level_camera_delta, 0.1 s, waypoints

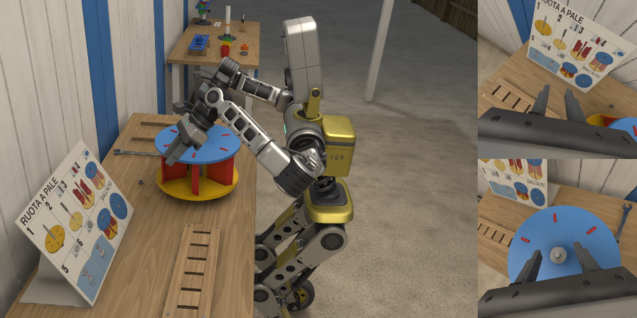R -106 647 1389, -47 83 -30, -53 0 85, 62. L -156 605 1049, -61 77 -20, -31 0 95, 30. Base. Camera 1766, 3 50 87, 100 -6 0

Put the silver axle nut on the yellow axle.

R498488514500499500500 L500500500 B500500500
